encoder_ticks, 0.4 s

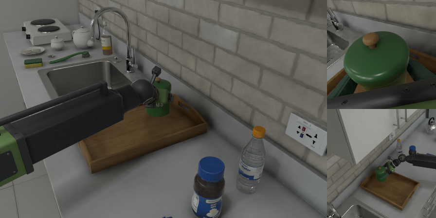R joints -61 235 40 -44 130, 410 877 120, -3 85 -53, 100 4 0, 94. Torso joints 636. Camera 662 -37 636, -21 83 -51, 97 25 1
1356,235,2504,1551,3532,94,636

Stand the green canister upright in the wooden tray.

1348,241,2498,1558,3545,84,636
